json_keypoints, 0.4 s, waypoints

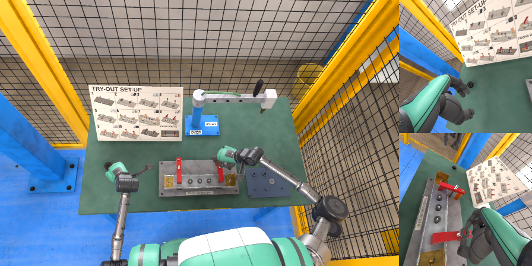R 468 -96 120, -1 0 -100, 50 87 0, 10, tips 18 29 107, 18 65 108, 7 44 65, -10 42 58, -22 41 53. L 409 331 168, 0 0 -100, -82 -58 -1, 33, tips 15 -23 125, 23 -71 125, 6 -71 126, -10 -40 66, -21 -39 59. Base. Camera 35 126 1336, 44 -10 -89, -5 -100 8
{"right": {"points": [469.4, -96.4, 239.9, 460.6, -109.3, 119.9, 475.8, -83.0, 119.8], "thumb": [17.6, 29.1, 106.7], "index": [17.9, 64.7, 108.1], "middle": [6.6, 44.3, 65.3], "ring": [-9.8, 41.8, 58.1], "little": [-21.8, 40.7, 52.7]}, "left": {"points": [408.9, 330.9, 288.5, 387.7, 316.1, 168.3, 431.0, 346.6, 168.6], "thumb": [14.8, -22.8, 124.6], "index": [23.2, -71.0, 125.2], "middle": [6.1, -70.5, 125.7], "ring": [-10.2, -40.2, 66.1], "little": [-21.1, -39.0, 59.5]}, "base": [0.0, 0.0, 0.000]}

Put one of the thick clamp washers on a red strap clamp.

{"right": {"points": [471.8, -93.0, 233.0, 466.1, -101.5, 113.0, 476.1, -84.2, 113.0], "thumb": [17.8, 32.4, 105.1], "index": [18.0, 61.6, 106.7], "middle": [6.6, 43.8, 65.6], "ring": [-9.8, 42.0, 57.9], "little": [-21.5, 40.7, 52.7]}, "left": {"points": [408.2, 330.0, 289.0, 387.1, 315.2, 168.8, 430.4, 345.7, 169.1], "thumb": [15.0, -22.8, 124.6], "ring": [-10.3, -40.3, 65.4], "little": [-20.7, -39.1, 59.5]}, "base": [0.0, -0.1, 0.000]}
